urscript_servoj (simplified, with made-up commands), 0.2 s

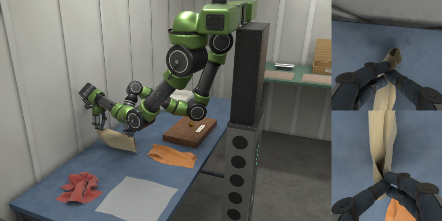R joints -27 10 107 34 -95 128, 464 41 977, 0 -1 -100, -1 -100 1, 0, tips 0 -5 145, 12 5 147, -12 5 146. L joints -12 33 72 39 -95 108, 649 35 976, 0 1 -100, -1 -100 -1, 0, tips 0 7 146, 12 -4 146, -12 -3 147. Torso joints 698. Base. Camera -306 1271 1690, 38 -84 -38, -91 -41 -1
right: servoj([-0.4710, 0.1803, 1.8683, 0.6002, -1.6607, 2.2270])
right: rq_move(255)
right: set_thumb([0.000, -0.005, 0.145])
right: set_index([0.012, 0.005, 0.147])
right: set_middle([-0.012, 0.005, 0.146])
left: servoj([-0.2049, 0.5841, 1.2520, 0.6736, -1.6536, 1.8843])
left: rq_move(255)
left: set_thumb([0.000, 0.007, 0.146])
left: set_index([0.012, -0.004, 0.146])
left: set_middle([-0.012, -0.003, 0.147])
set_torso([0.698])
set_base([0.000, 0.000, 0.0000])

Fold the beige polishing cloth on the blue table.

right: servoj([-0.4892, 0.2143, 1.9027, 0.5986, -1.7098, 2.2804])
right: set_thumb([0.000, 0.016, 0.133])
right: set_index([0.012, -0.012, 0.138])
right: set_middle([-0.012, -0.010, 0.138])
left: servoj([-0.1916, 0.5947, 1.3088, 0.6801, -1.7164, 1.9183])
left: set_thumb([0.000, -0.015, 0.134])
left: set_index([0.012, 0.013, 0.138])
left: set_middle([-0.012, 0.014, 0.138])
